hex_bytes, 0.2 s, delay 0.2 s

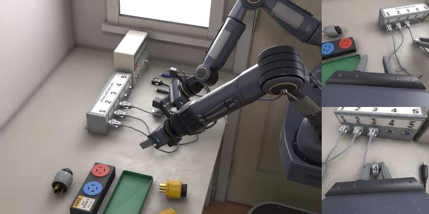R 19 1036 1360, -74 67 -3, -4 0 100, 31. L -8 941 1078, -54 74 40, 59 0 81, 44. Camera 1058, 2 60 80, 100 -3 0

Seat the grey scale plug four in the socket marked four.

8258AC70B7B56CB8CBD918008008008008008009A0
